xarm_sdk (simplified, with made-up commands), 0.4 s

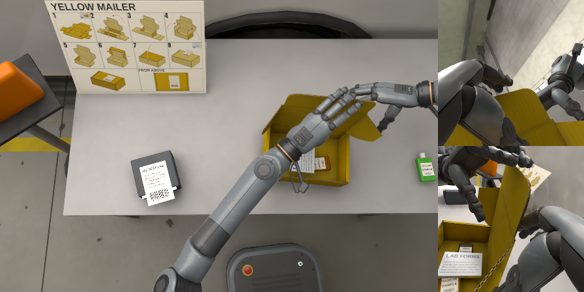R 574 -176 194, -22 40 -89, 58 79 21, 96, tips 17 -13 122, 29 106 123, 6 107 125, -18 107 121. L 560 -91 259, 47 -82 -34, -26 24 -94, 96, tips 17 13 122, 29 -105 124, 6 -107 124, -18 -107 121. Base. Camera 326 243 1014, 25 -4 -97, -11 -99 1
right.set_servo_cartesian([573.8, -175.7, 194.3, 166.8, -24.0, 149.1])
right.set_gripper_position(850)
right.move_thumb(17.2, -12.8, 121.8)
right.move_index(29.1, 106.3, 123.4)
right.move_middle(5.6, 107.4, 124.5)
right.move_ring(-18.0, 106.9, 120.8)
left.set_servo_cartesian([560.5, -90.6, 258.9, -109.9, -6.0, -148.0])
left.set_gripper_position(850)
left.move_thumb(16.8, 12.9, 121.9)
left.move_index(28.9, -104.6, 124.0)
left.move_middle(5.6, -107.3, 124.4)
left.move_ring(-18.0, -107.4, 121.4)
base.move(0.0, 0.0, 0.0)

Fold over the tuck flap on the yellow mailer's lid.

right.set_servo_cartesian([569.0, -171.0, 195.3, 166.3, -24.2, 153.8])
right.move_thumb(17.2, -12.5, 122.2)
right.move_index(29.6, 107.1, 123.2)
right.move_middle(5.6, 107.8, 124.5)
right.move_ring(-18.4, 107.0, 120.8)
left.set_servo_cartesian([533.0, -90.2, 245.1, -101.4, -6.2, -148.9])
left.move_thumb(17.0, 12.7, 121.6)
left.move_index(29.0, -106.4, 123.2)
left.move_middle(5.6, -107.1, 124.0)
left.move_ring(-18.0, -106.7, 121.2)
